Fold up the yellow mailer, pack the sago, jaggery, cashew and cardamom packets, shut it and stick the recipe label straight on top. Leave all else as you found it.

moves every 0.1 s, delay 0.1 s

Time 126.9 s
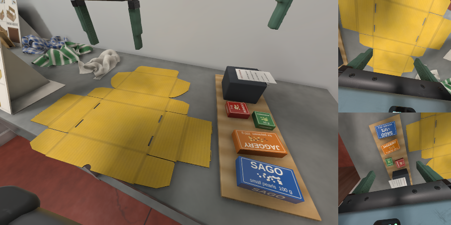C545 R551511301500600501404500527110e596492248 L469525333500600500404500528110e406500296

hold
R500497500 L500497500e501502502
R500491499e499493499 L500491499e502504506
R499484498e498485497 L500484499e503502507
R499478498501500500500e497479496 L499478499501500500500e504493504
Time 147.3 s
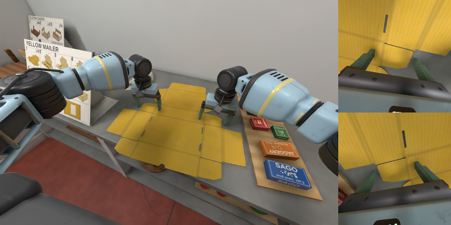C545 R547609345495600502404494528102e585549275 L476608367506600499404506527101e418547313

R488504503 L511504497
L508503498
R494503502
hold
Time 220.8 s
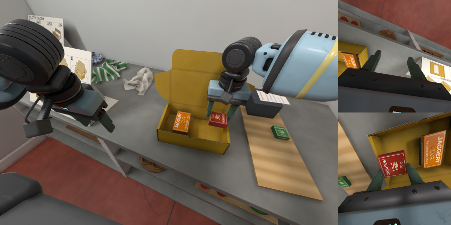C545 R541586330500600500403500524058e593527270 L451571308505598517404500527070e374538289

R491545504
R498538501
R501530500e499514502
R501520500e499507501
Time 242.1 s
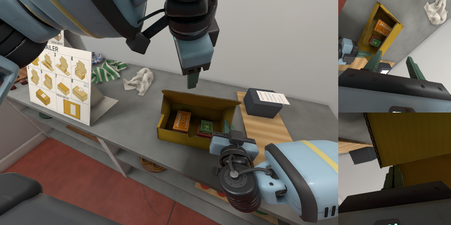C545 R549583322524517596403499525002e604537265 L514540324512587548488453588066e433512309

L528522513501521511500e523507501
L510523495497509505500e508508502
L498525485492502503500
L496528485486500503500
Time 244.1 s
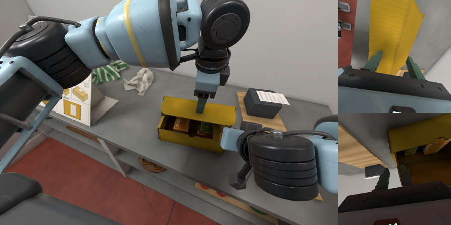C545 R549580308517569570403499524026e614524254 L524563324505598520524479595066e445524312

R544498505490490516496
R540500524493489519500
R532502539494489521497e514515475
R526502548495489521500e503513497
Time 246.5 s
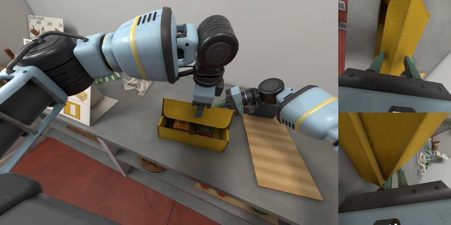C545 R543597352421558520444418514015e601557265 L525573326506597525524475594052e444529313

L498517494516500496500
L499516495515500496500
L499515496513500496497
L500514497511500497509
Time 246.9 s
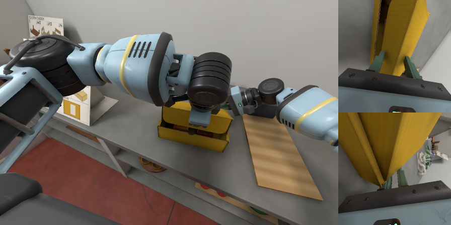C545 R543597352421558520444418514015e601557265 L524579323512588546522453585052e441530314

L500512497509500498500
L500509499507500498500
L500505500
L500502500501500500500
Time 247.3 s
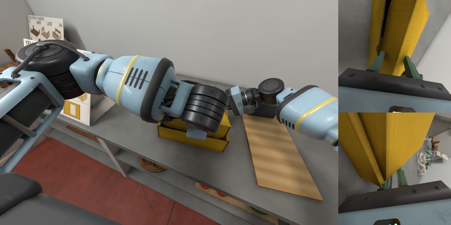C545 R543597352421558520444418514015e601557265 L524584322515580558520440578051e442532314

hold
hold
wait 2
L500500499488500503500
L499499497476499506519
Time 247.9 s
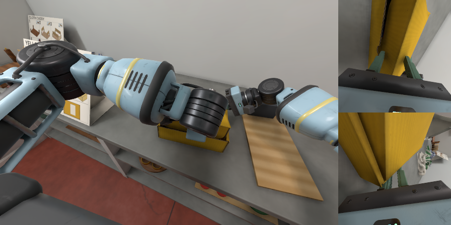C545 R543597352421558520444418514015e601557265 L524584322515580558520440577052e442532314

L498500493474499506500
L498502490477500505529
L497504488484500504500e503503500
L497508488491500502500e502502500
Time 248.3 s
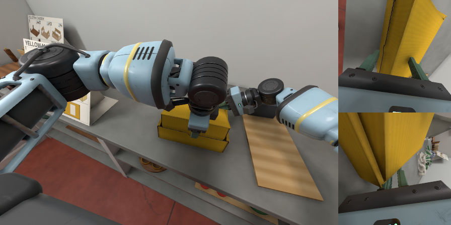C545 R543597352421558520444418514015e601557265 L523584319507596528523471593085e442534314

L498514491
R500500500 L499517495
L499518497
L499517498
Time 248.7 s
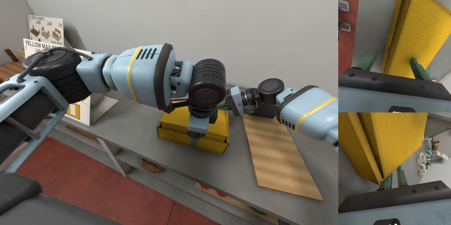C545 R543597352421558520444418514015e601557265 L522588316506598521524479595087e442536314

L499512499
hold
hold
hold
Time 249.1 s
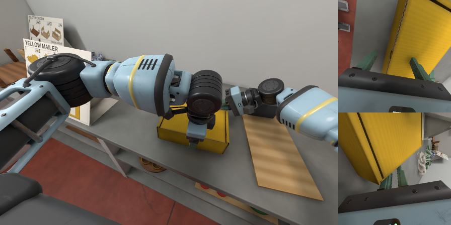C545 R543597352421558520444418514015e601557265 L522593315506598521524478595087e442538314

R520484498 L497478500
R540468494500500499507e519480490 L493458499499498500497
R548462485500500492500e528468483 L483461497499490498500
R545467475498500484511e531463477 L472478496499481497500
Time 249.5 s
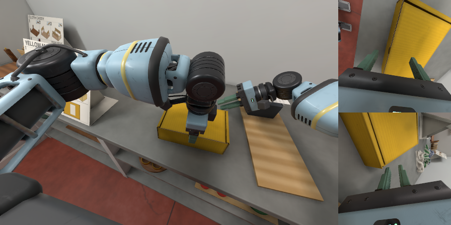C545 R554588350422559521442419514022e605553263 L520582315506598520521479595084e440534314

R542471467497501477500e531460473 L461489496498475496500
R540473461497501473510e528456469 L455493495498472495496
R535477453497501473500 L452495494498470494500
R530482447497501474507 L451495494497470494500
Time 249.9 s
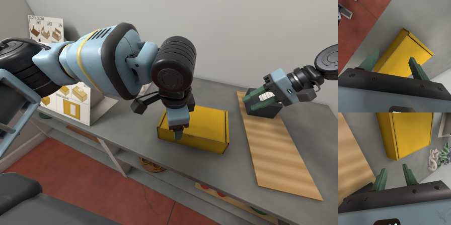C545 R572576335448583519419444518042e619536251 L503577313505598520483481597080e426531314

R520490442497502479500 L451495495497471495500e452498488
R511495438498502483507 L451495495497470495495
R506499436498502485500 L452494494498470495500
R504500436498502486507e515493460 L452494494498471495500
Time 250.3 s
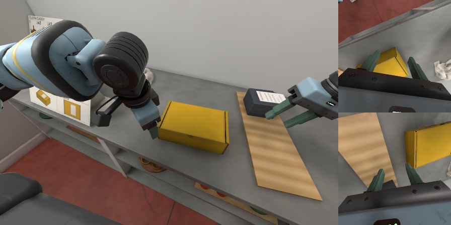C545 R580572310475595519407471521056e629526233 L481576311505598518441488580075e405532309

R503500436498503487500e512493461 L451494495498471495500
R503500436498503487507e510497463 L451495494497471495495
R503499435498502487500e509506467 L451494494497470495500
R503500440498502487500 L455495495498472495500
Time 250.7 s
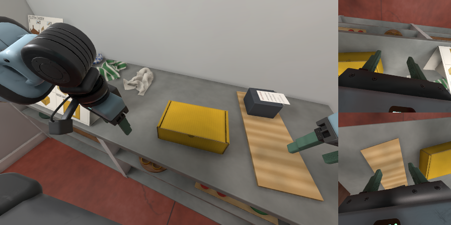C545 R582571282495598518404490526070e635523216 L460572308505598517412496547070e384532297

R503500463498501492500 L473497497499483497500
L490500499
L500500501
hold
